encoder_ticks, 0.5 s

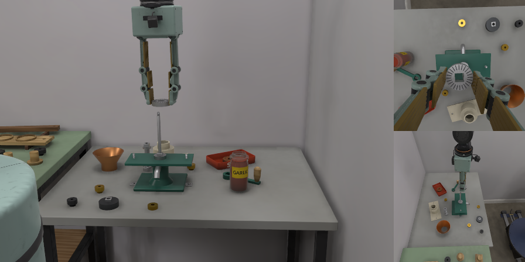R joints 60 42 100 -1 39 -4, 425 -681 275, -2 0 -100, 82 58 -1, 52. Torso joints 150. Base. Camera -550 45 512, 72 -64 -27, -66 -75 -1
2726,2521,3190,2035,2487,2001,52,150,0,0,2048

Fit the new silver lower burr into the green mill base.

2716,2536,3178,2047,2479,2013,42,150,0,0,2048
